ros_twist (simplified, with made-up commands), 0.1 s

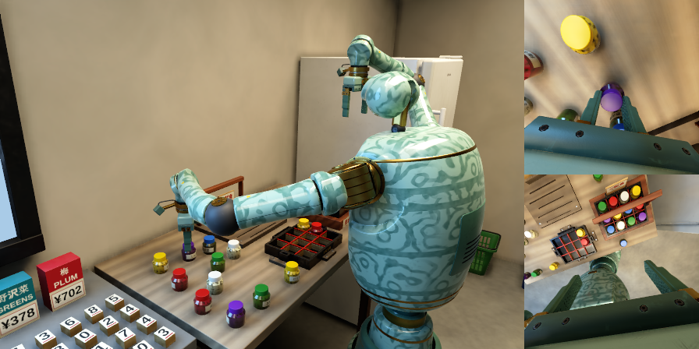R 332 -169 451, 0 0 -100, 0 -100 0, 110. L 561 397 53, 0 0 -100, 80 -60 0, 35. Base. Camera -373 994 642, 67 -67 -31, -70 -71 1

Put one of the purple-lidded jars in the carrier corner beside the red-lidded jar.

right_twist: {linear: {x: 0.000, y: 0.000, z: 0.000}, angular: {x: 0.00, y: 0.00, z: 0.00}}
right_gripper: {position: 0.110}
left_twist: {linear: {x: -0.015, y: -0.011, z: 0.090}, angular: {x: 0.00, y: 0.00, z: 0.00}}
left_gripper: {position: 0.026}
cmd_vel: {linear: {x: 0.000, y: 0.000}, angular: {z: 0.00}}
